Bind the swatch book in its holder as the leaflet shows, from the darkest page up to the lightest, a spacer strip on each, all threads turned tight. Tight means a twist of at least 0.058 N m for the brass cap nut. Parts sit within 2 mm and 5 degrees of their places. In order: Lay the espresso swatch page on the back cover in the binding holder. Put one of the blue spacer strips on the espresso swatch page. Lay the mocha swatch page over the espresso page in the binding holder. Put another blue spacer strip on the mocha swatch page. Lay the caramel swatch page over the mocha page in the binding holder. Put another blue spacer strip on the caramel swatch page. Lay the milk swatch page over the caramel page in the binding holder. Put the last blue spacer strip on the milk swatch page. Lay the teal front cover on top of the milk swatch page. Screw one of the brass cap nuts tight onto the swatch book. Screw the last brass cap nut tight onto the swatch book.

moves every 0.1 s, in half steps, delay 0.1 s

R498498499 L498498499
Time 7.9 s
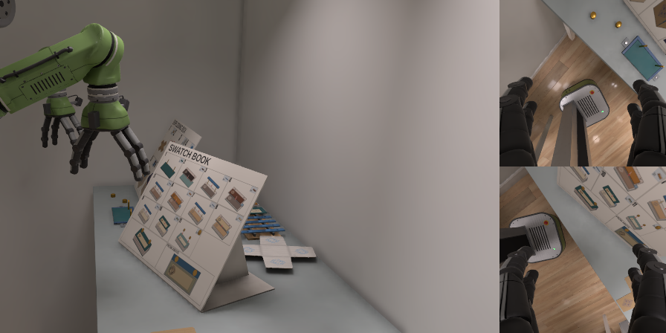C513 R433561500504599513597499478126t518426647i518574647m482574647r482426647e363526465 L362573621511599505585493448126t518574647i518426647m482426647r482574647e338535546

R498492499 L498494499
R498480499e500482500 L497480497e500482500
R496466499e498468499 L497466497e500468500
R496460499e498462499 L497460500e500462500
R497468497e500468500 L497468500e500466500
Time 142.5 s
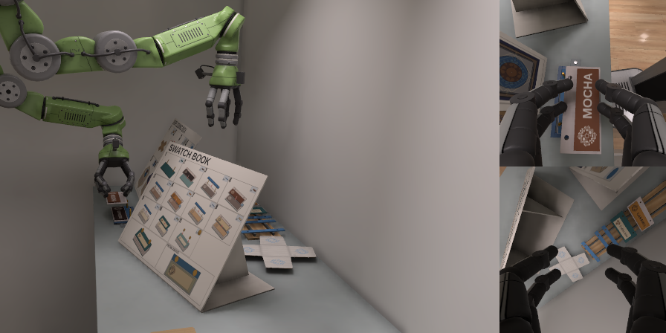C513 R489542576500600500536500593063t518460647i518540647m482540647r482460647e422500541 L407603601521579442406500466028t518523645i518480644m482470647r482529646e328532603

L497502498
hold
hold
L517504491502498501500
L531508486503498502500
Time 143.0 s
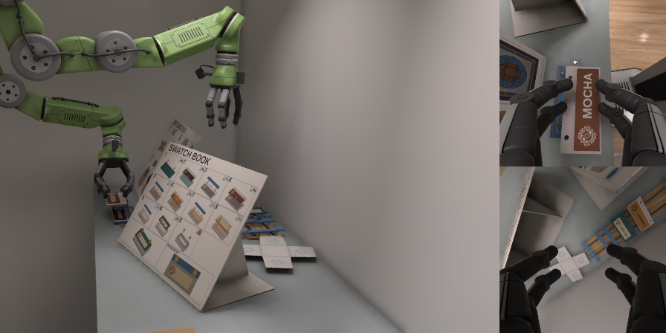C513 R488542576500600500536500593063t518460647i518540647m482540647r482460647e422500541 L409604600521579443406500466028t518523645i518480644m482470647r482529646e329532604

L528512488503498502500
L512516495
L501516498503500499500
L498512499503500499500
hold
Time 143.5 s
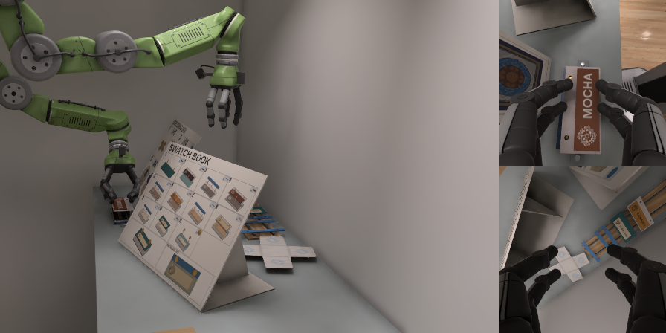C513 R489542576500600500536500593063t518460647i518540647m482540647r482460647e422500541 L413608599520581445406500465028t518523645i518480644m482470647r482529646e332533605

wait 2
L498500499
hold
L498504499
L498506499
L498508499
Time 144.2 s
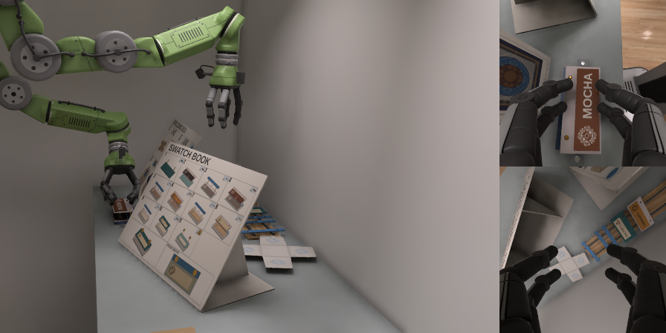C513 R489542576500600500536500593063t518460647i518540647m482540647r482460647e422500541 L413609599521581445406500465028t518523645i518480644m482470647r482529646e332533605

L497508501
L497508501
L500508500
L498510499
L498510499
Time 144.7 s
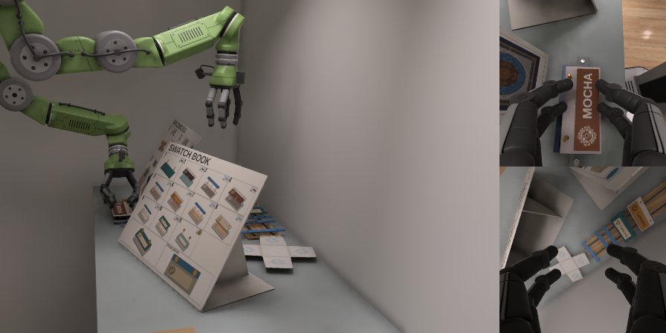C513 R489542576500600500536500593063t518460647i518540647m482540647r482460647e422500541 L413612599521581445406500465028t518523645i518480644m482470647r482529646e333534605

L498508499
L498508499m500510498
Lt500504501i500495501m500505499r500495499
Lt500511501i500487502m500497500r500504500
Lt500516501i500482502m500491500r500510500
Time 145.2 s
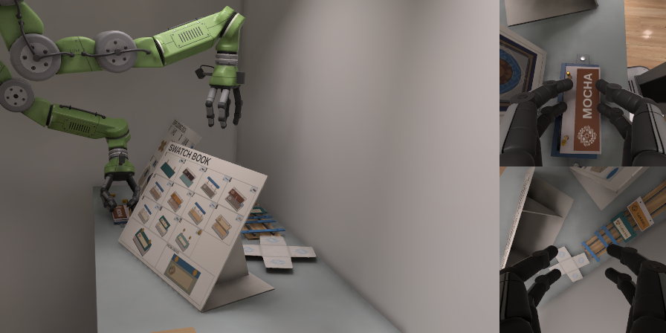C513 R489542576500600500536500593063t518460647i518540647m482540647r482460647e422500541 L412614599521581445406500465029t518524645i518479645m482470647r482529646e333535605

Li500485501m500489500r500512500
Lm500492500r500509500
Lr500504500
hold
hold
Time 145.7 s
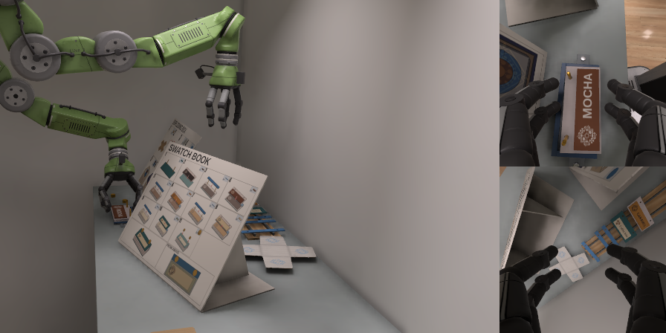C513 R489542576500600500536500593063t518460647i518540647m482540647r482460647e422500541 L413614599521581445406500465063t518540646i518461646m482460647r482540646e333535605

hold
R499502513501508503500 L498472499500498500500t500494500i500506500m500506500r500494500
R502506529502518508500 L497440501500492500500t500489500i500511500m500511500r500489500
R508512542506526510500 L501416505500480500500t500488500i500512500m500512500r500488500
R512518551509530512500 L507402511500470500500t500488500i500512500m500512500r500488500
R515522555509532512500 L517396519502464501500t500488500i500512500m500512500r500488500
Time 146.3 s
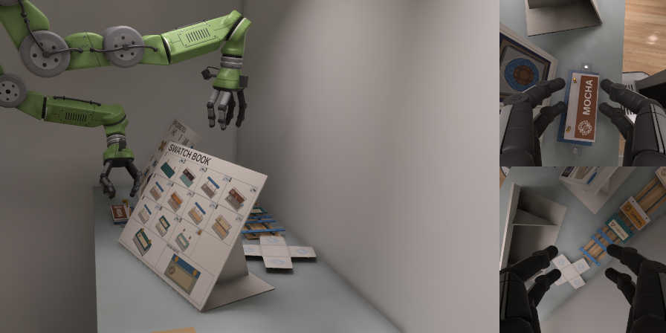C513 R490544583494600503550500587063t518460647i518540647m482540647r482460647e426497544 L413600600526581448411500455042t518529647i518471647m482470647r482530646e329532603

R515524555509534512500 L525400528501462503500t500489500i500512500m500512500r500488500
R517524556512534511500 L534404538499462502500t500498499i500503499m500504499r500497499
R516522553513534510500 L539410545500464500500t500494498i500509497m500509497r500492497
R508510546513534510500 L542416552502464501500t500498500i500503500m500503500r500497500
R495496534516534509500e505508499 L543422557502464501500t500498500i500503500m500503500r500497500e531488515
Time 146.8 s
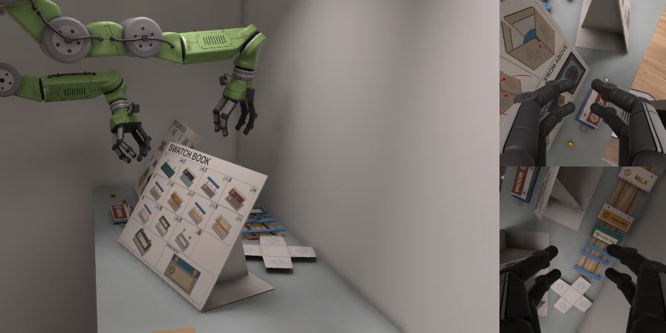C513 R494550598484598515574501568063t518460647i518540647m482540647r482460647e435491550 L422575610542582460431500428017t518517645i518484645m482484645r482517645e325524602

R481476501516532509500e484530475 L544424560502462501500t500496499i500506498m500506498r500494499e537494519
R469462466516532509500e469536454 L544426564502462501500t500502501i500499501m500499501r500502501e541494521
R464452450517532507500 L545428567500462500500t500499500i500503500m500503500r500498500e549496528
R465454445518532508500 L543436570500464500500t500502501i500497502m500497502r500502502
R466458446518532508500 L537440576500464500500i500498501m500498501
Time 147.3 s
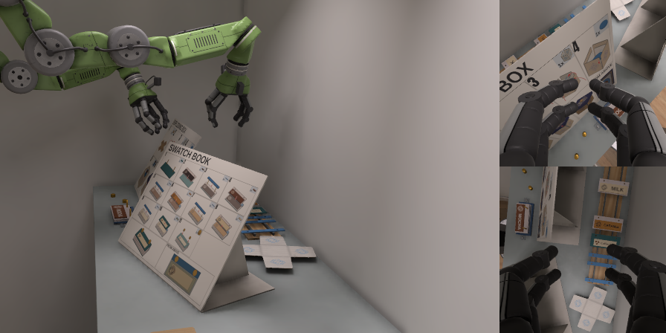C513 R488541593486592536592499539063t518460647i518540647m482540647r482460647e427497540 L436554630552583479463499407013t518515646i518487646m482487646r482515646e337521608

R468458447517530507500 L534442582501464498500
R465458448517530507500 L524446587502464497500
R465456448518532505500 L511452589502464497500
R464456447518532505500 L491464576501470494500e508498518
R465458448517530503500 L476478553501478494500
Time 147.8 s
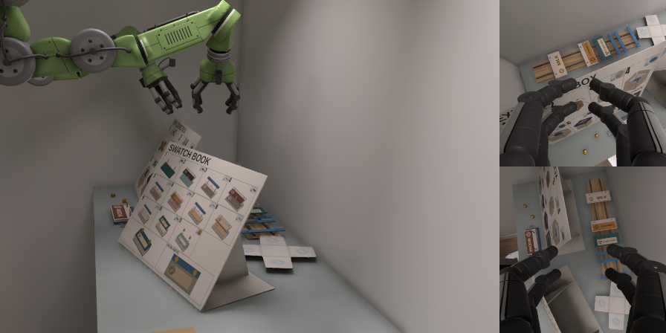C513 R480531581494585552599499513063t518460647i518540647m482540647r482460647e415500528 L442541651557582495492499400015t518516646i518484647m482484647r482516647e344516614

R469462457515526502500e468506479 L480490528501488494500e494516503
R474468469512520502500 L491494508
R484484484506510501500
hold
Re508518502
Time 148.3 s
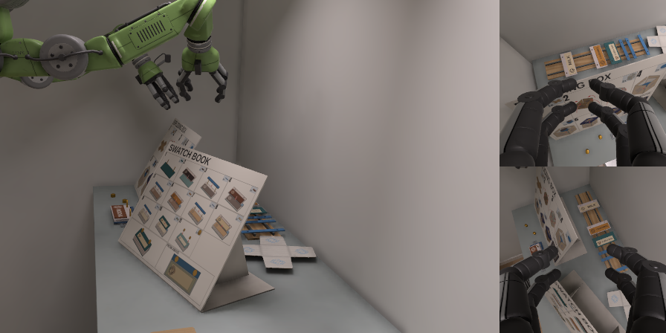C513 R474523573503579561600500495063t518460647i518540647m482540647r482460647e403504521 L439539657560580499499500400015t518516646i518484647m482484647r482516647e343518615

Re509516501 Le500498500
R497498498
hold
hold
hold
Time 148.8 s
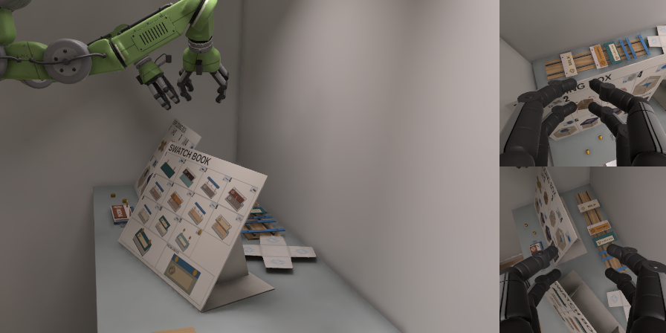C513 R475523573503579561600500495063t518460647i518540647m482540647r482460647e404506521 L439539657560580500499500400015t518516646i518484647m482484647r482516647e343518615

hold
L497500501
hold
hold
L497498498
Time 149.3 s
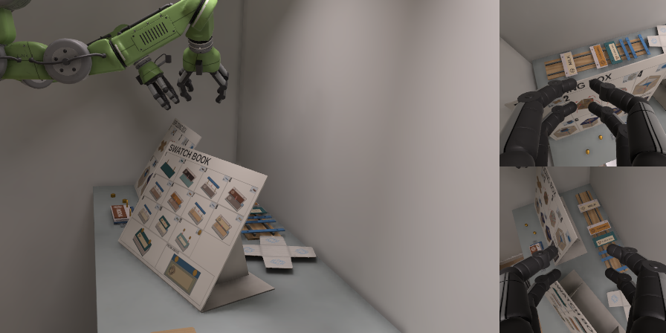C513 R475523574503579561600500495063t518460647i518540647m482540647r482460647e404506521 L439540657560580499499500400015t518516646i518484647m482484647r482516647e343518615

hold
B500499497
B502495488
B504489476
B506483463
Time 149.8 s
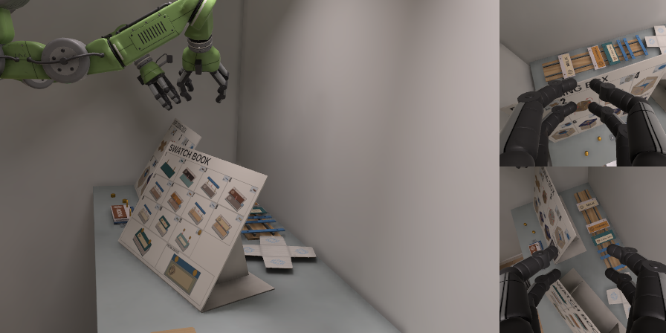C513 R476523568505579561600500492063t518460647i518540647m482540647r482460647e405506517 L444539652561580497495500400015t518516646i518484647m482484647r482516647e347518613

B507478451
B508473441
B509469434
B509467428
B509466424
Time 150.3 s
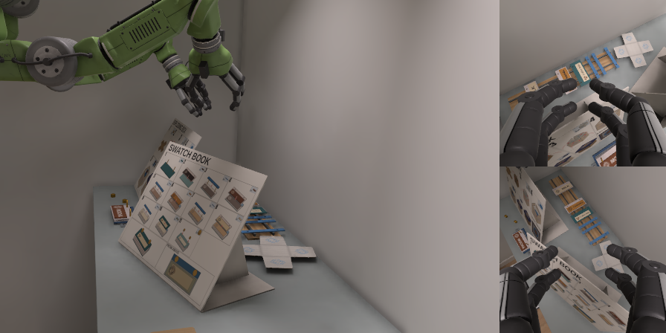C513 R488524528516579559596500473063t518460647i518540647m482540647r482460647e407506497 L472540618558580486476500403015t518516646i518484647m482484647r482516647e366518601

B509465422
B510466424
B509468429
B509470434
B508473441
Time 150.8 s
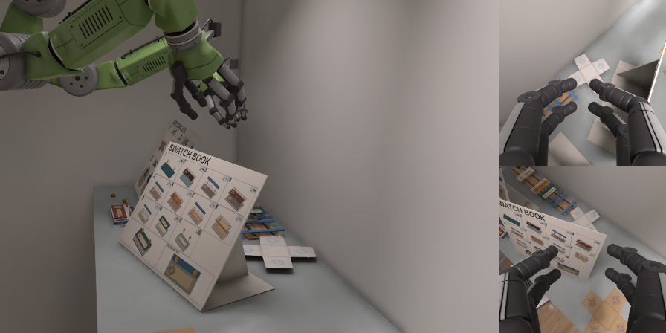C513 R488524471532579552585500447063t518460647i518540647m482540647r482460647e402506464 L498540561552580470450500413015t518516646i518484647m482484647r482516647e391518575

B507478451
B505484462
B504489474
B502495487
hold
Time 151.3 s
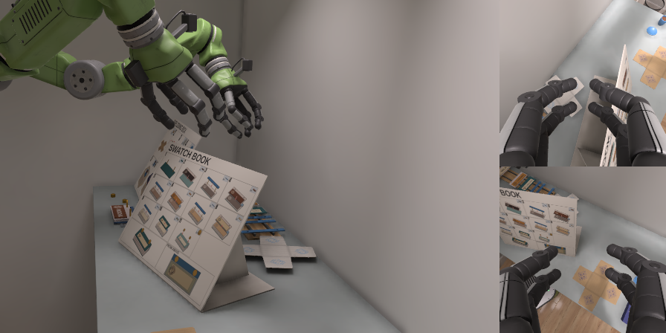C513 R482523441540579547576500435063t518460647i518540647m482540647r482460647e395506445 L505539529547580463438500422016t518516646i518484647m482484647r482516647e403518556

hold
hold
hold
hold
hold
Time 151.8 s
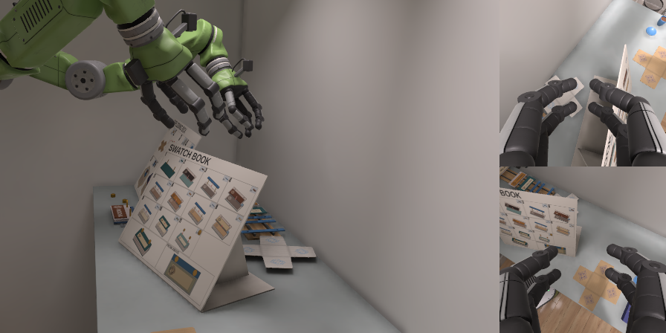C513 R482523442539579546576500435063t518460647i518540647m482540647r482460647e395506444 L505540530547580463438500422016t518516646i518484647m482484647r482516647e404518556

E511499
E536497
E570495
E602494
E623493
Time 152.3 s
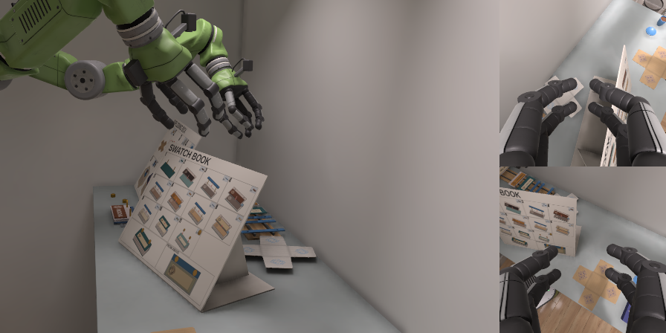C513 R482523442540579547576500435063t518460647i518540647m482540647r482460647e395506444 L505539530547580463438500422016t518516646i518484647m482484647r482516647e404518556

E629493
E618493
E593494
E557496
hold
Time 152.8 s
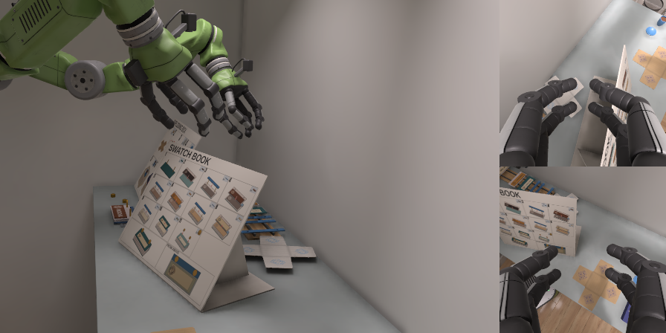C513 R482523442540579547576500435063t518460647i518540647m482540647r482460647e395506444 L505539529547580463438500422016t518516646i518484647m482484647r482516647e404518556

hold
hold
hold
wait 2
L503518515502492501500
L511536533503484505500
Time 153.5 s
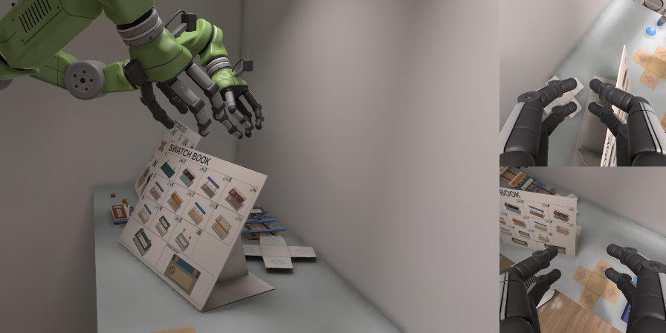C513 R482523442540579547576500435063t518460647i518540647m482540647r482460647e395506444 L505539530547580463438500422016t518516646i518484647m482484647r482516647e404518556

L520550551506476508500
L527554567507470511500
L529554577507466511500
L532552580507466511500
L532550580505466510500
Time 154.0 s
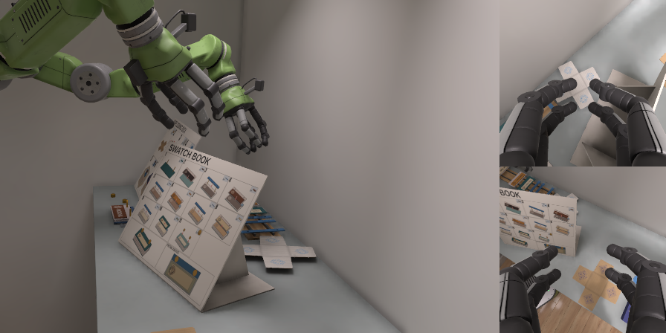C513 R482523442540579547576500435063t518460647i518540647m482540647r482460647e395506444 L511553544547585477457500410016t518516646i518484647m482484647r482516647e407520557

L530552578504466511500
L529560574504466511500
L527566567504466511500
L522576558504466511500
L518584547502466513500
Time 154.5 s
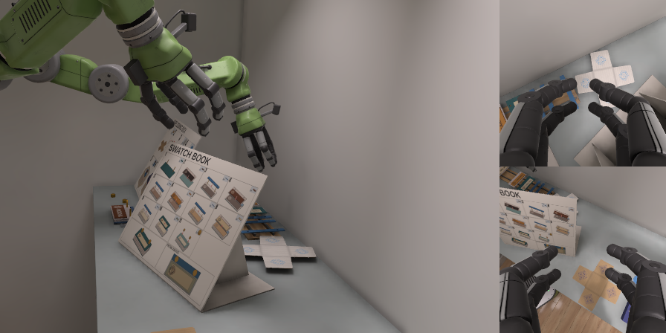C513 R482523442540579546576500435063t518460647i518540647m482540647r482460647e395506444 L519569564542591493486499401016t518516646i518484647m482484647r482516647e417520561

L513592534501466511500
L509594526501466511500
L504598517500468513500
L503594508499470510500
L502580504499476507500
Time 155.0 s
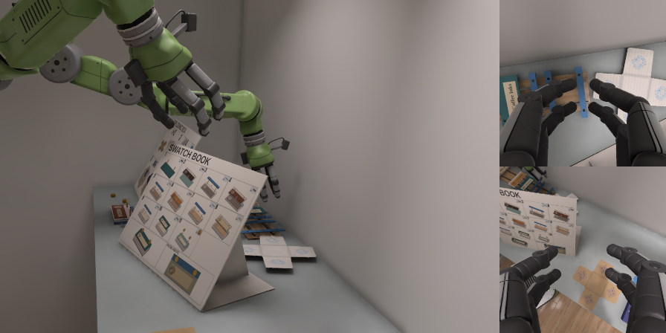C513 R482523442540579546576500435063t518460647i518540647m482540647r482460647e395506444 L523594574530595505517500401016t518516646i518484647m482484647r482516647e428520562

L500562500499484504500
L498534499
L496510499
hold
hold
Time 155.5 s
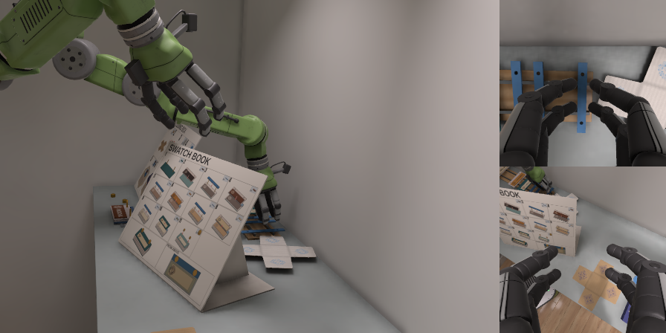C513 R483523442540579546576500435063t518460647i518540647m482540647r482460647e395506444 L523608575525597508529500404016t518516646i518484647m482484647r482516647e435520563

L497516500
L497534500
L497534500
L499522502501500498500
L497510500
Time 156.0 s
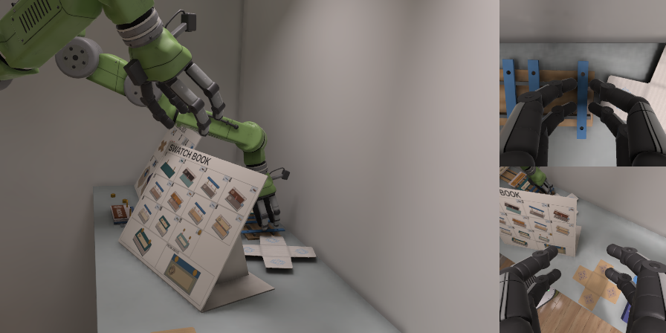C513 R482523442540579546576500435063t518460647i518540647m482540647r482460647e395506444 L523613575525596507529500404016t518516646i518484647m482484647r482516647e437521563

L496500499
hold
hold
hold
Lt500496501i500505500m500505500r500494500
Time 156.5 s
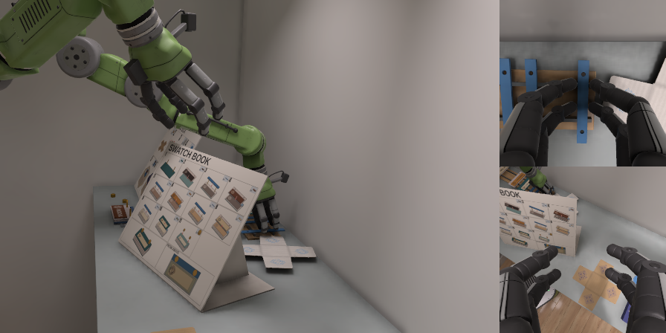C513 R482523442540579546576500435063t518460647i518540647m482540647r482460647e395506444 L523615575526596508529500404016t518516646i518484647m482484647r482516647e437521563

hold
Lt500495500i500505500m500506500r500494500
Lt500494500i500505500m500501500r500499500
Lt500494500i500505500m500500499r500500499
Lt500494500i500505500
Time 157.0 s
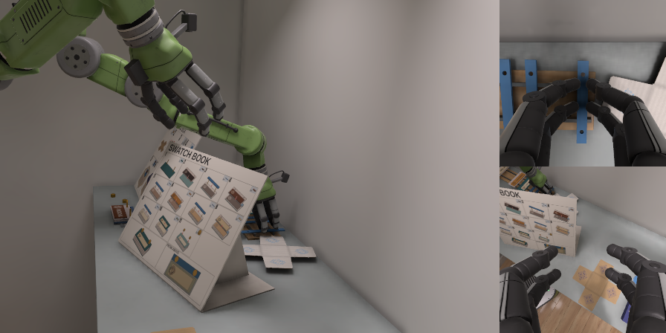C513 R482523442540579547576500435063t518460647i518540647m482540647r482460647e395506444 L523615575526596508529500404005t518510647i518490647m482487648r482512648e437521563

Lt500498499i500502499m500504498r500495498
Lt500496498i500506497m500510497r500490497
Lt500496497i500508496m500511496r500489496
Lt500498498i500504498m500506498r500494498
Lt500498499
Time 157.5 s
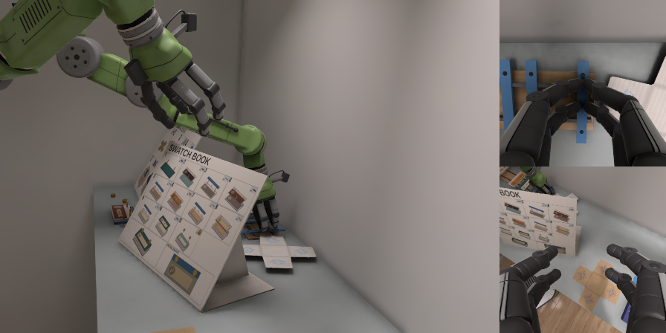C513 R482523442540579547576500435063t518460647i518540647m482540647r482460647e395506444 L523614575526596508529500404000t518506646i518494646m482490646r482509646e437521563

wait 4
L497496500
L497492500
L497488500
L497486500
L497484500
L497482500
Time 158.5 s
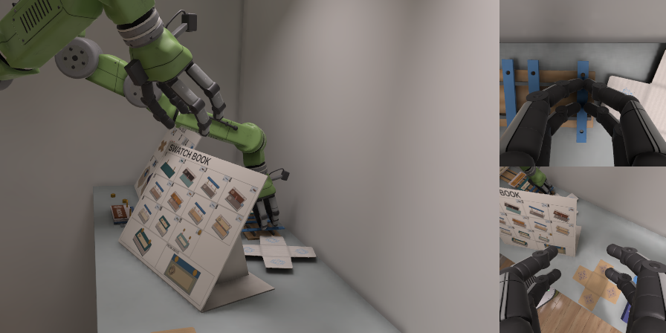C513 R482523442540579547576500435063t518460647i518540647m482540647r482460647e395506444 L523612575526596508529500404000t518506646i518493646m482490646r482509646e436521563

L500474500
L497464500
L497432500501508498500e479500500
L494404500500516497500
L495388503500520497500
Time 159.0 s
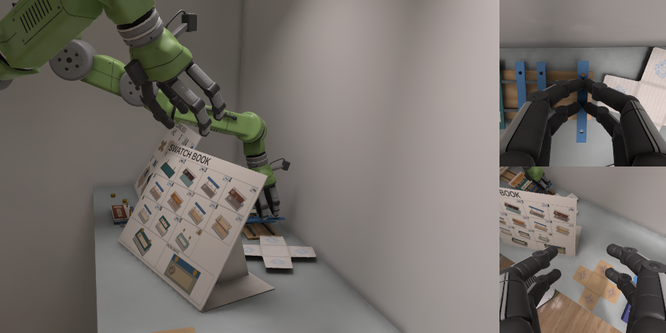C513 R483523442539579547576500435063t518460647i518540647m482540647r482460647e395506444 L523603575526596508527500404000t518506646i518493646m482490646r482509646e432521562

L490388505501520498500
L487388510501522498500
L482390511498522499500
L477392515498520499500
L470392519500520497500
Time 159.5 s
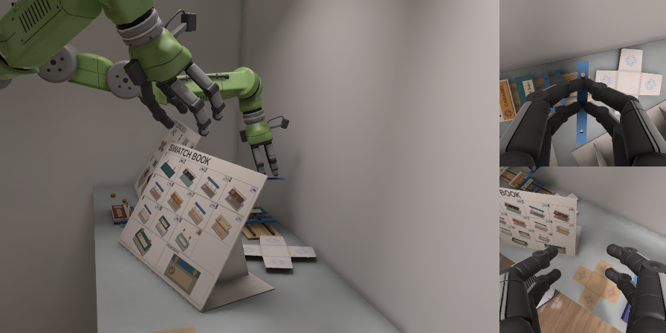C513 R482523442539579547576500435063t518460647i518540647m482540647r482460647e395506444 L520571577531595502506500400000t518506646i518493646m482490646r482509646e424515564

L462396523500520497500
L453400528500518497500
L439410532500518497500
Re503498500 L428420535498518496500e460498513
L417438539498518496500
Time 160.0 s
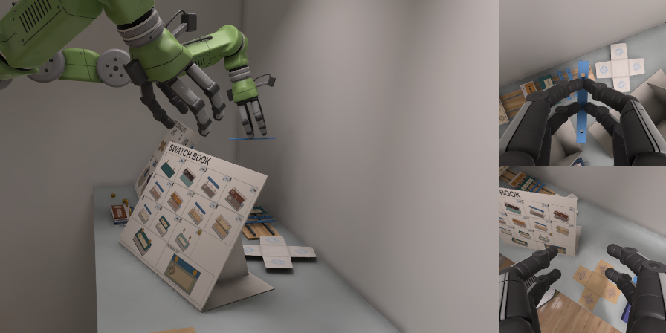C513 R482523442539579547576500435063t518460647i518540647m482540647r482460647e395506444 L510547583534594497491500400000t518506646i518493646m482490646r482509646e416509566

L407456541500520497500
L400476541500520497500
L395494537498520499500
L393512532497522500500
L393526530499524502500
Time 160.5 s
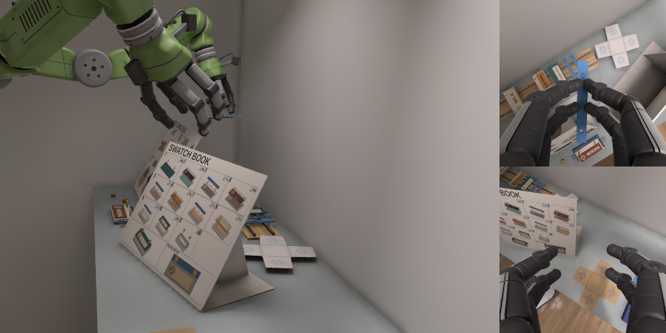C513 R482523442539579547576500435063t518460647i518540647m482540647r482460647e395506444 L485537593537592490474501404000t518506646i518493646m482490646r482509646e399512567

L397538525500526503500
L400546522500528503500
L401554518500528503500
L405560513500528503500
L407566510502528504500
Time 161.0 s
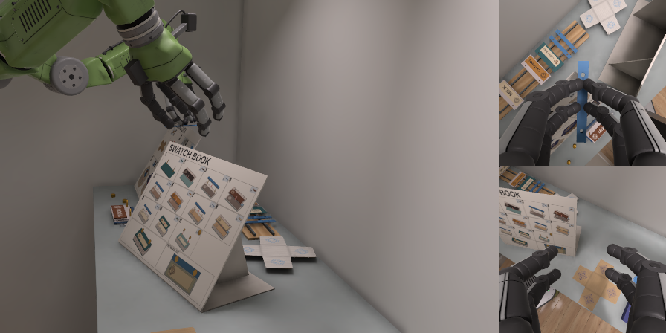C513 R482523442539579547576500435063t518460647i518540647m482540647r482460647e395506444 L458547599534592482452501412000t518506646i518493646m482490646r482509646e384517562

L411570508503530505500
L415574504503532505500
L418578501503532505500
L425580499503532505500
L428584499503532505500
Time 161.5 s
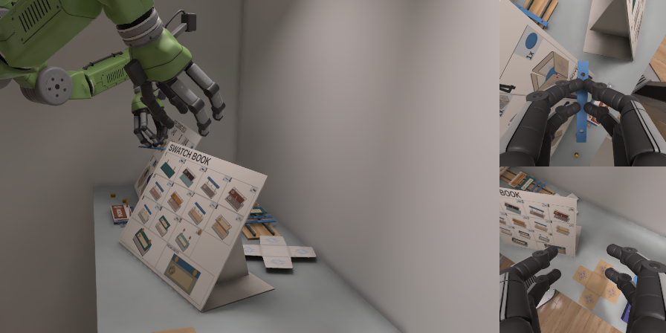C513 R482523442540579547576500435063t518460647i518540647m482540647r482460647e395506444 L435566600525594476429501429000t518506646i518493646m482490646r482509646e377524553

L432588497506532505500t500498499
L438590492506532505500
L448594493506534505500
L457598492507532504500
L473586495506524502500
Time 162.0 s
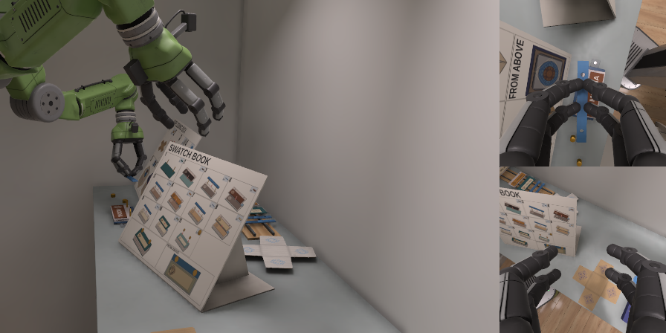C513 R482523442540579547576500435063t518460647i518540647m482540647r482460647e395506444 L418590599514595474411500454000t518507646i518493646m482490646r482509646e374534547

L488566498504516501500
L497536500
hold
hold
L497498500t500497499
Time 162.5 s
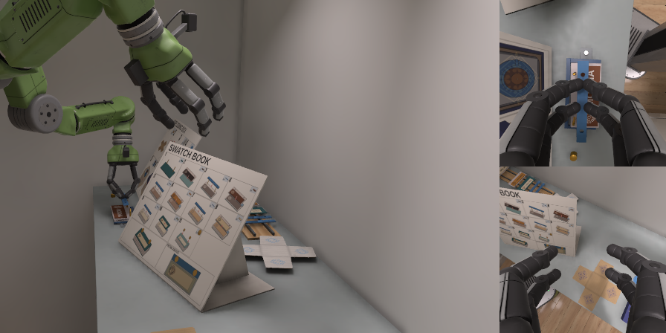C513 R482523442540579547576500435063t518460647i518540647m482540647r482460647e395506444 L414605598509596475406500466000t518507646i518494646m482490646r482509646e373539546

hold
L500500500
L512508505t500498499
L521514510502502501500
L516516509
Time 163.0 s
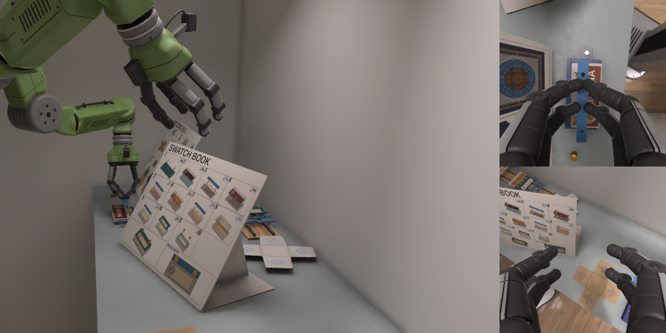C513 R482523442540579547576500435063t518460647i518540647m482540647r482460647e395506444 L415605598509596475406500465000t518506646i518493646m482490646r482509646e374539546

L506516502
L497514500
L497510500
hold
hold
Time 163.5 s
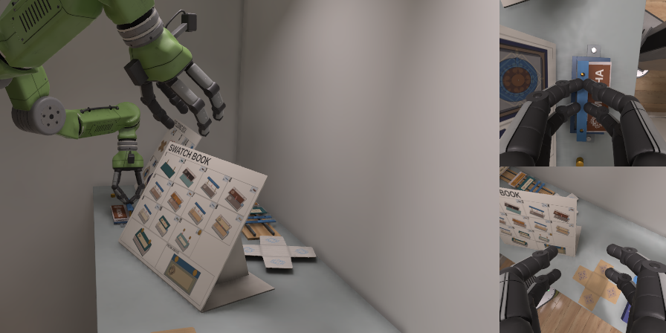C513 R482523442540579546576500435063t518460647i518540647m482540647r482460647e395506444 L418610600508597476406500466000t518506646i518493646m482490646r482509646e374541548

hold
Lt500497499
hold
hold
L500500500t500498499
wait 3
L497502500
L497506500
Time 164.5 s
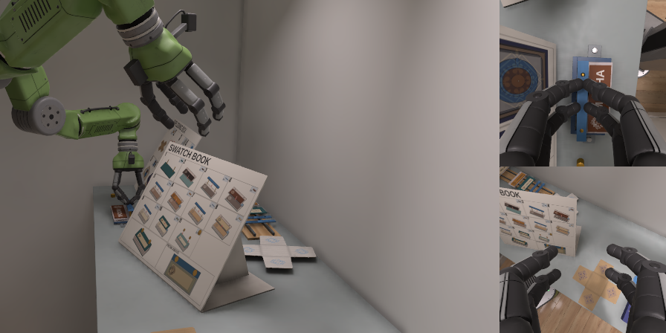C513 R482523442540579547576500435063t518460647i518540647m482540647r482460647e395506444 L418610600508597476406500466000t518506646i518493646m482490646r482509646e374541548

L497510500
L499512502
L500512500
L498510499
L497510500t500498499i500503499m500505499
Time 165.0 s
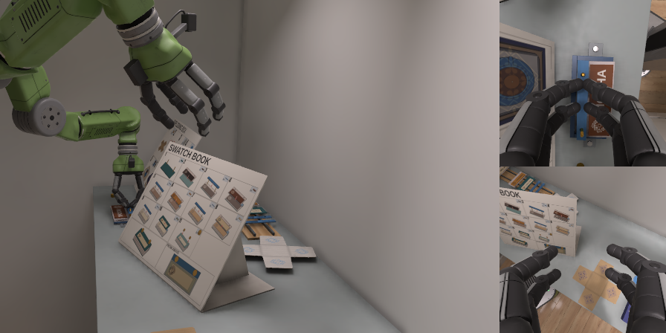C513 R482523442540579547576500435063t518460647i518540647m482540647r482460647e395506444 L418613599508597476406500466000t518506646i518493646m482490646r482509646e375542549

Lt500502499i500499499m500501499r500499499
Lt500509500i500492500m500495500r500505500
Lt500512501i500488501m500491501r500509501
Lt500510501m500491501r500509501
hold
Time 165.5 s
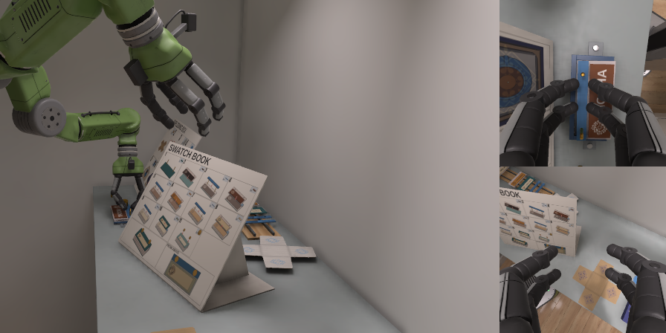C513 R482523442540579547576500435063t518460647i518540647m482540647r482460647e395506444 L418614600508597476406500466015t518516647i518485646m482485647r482515646e375542549

Lm500498500
hold
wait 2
L498474499500498500500t500503500i500497500m500497500r500503500
L499448502498492499500t500508500i500491500m500491500r500509500
L497432503496482499500t500513500i500486500m500486500r500514500
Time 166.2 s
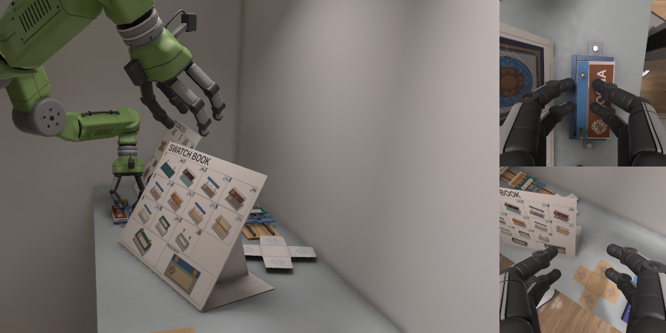C513 R482523442540579546576500435063t518460647i518540647m482540647r482460647e395506444 L418610600509597476406500465025t518521647i518480647m482480647r482520647e374540548

L497426503494470498500t500514500i500485500m500485500r500515500
L498424506494464498500
L498424509493464496500
L500422516494464495500
L502424520494464495500
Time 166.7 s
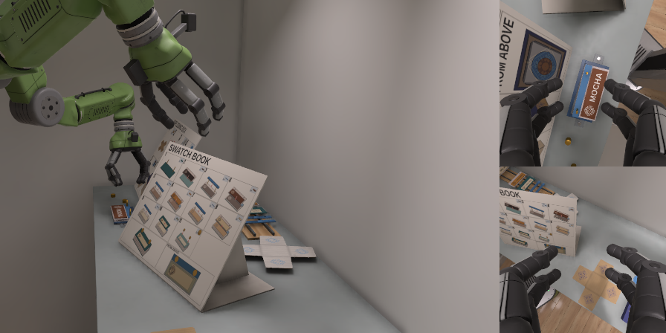C513 R482523442540579547576500435063t518460647i518540647m482540647r482460647e395506444 L418592601517595475418500443055t518536647i518465647m482464647r482535647e374534547

L502428525494464495500
L502430531494464495500
L503434537494464495500
L502436544494464495500
L504442551497464495500e511482530
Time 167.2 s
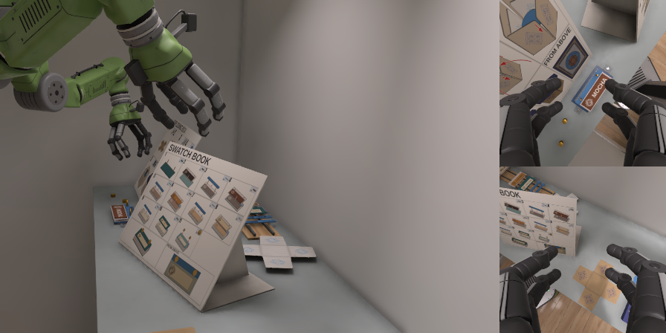C513 R482523442540579547576500435063t518460647i518540647m482540647r482460647e395506444 L419573608530593479442500418056t518536647i518464647m482464647r482536647e377525549

L507446556498464493500e510494535
L507450559498464493500e512496539
L506454561498466493500e510494540
L508458565498464493500e509498542
L508460565498464493500e507502541
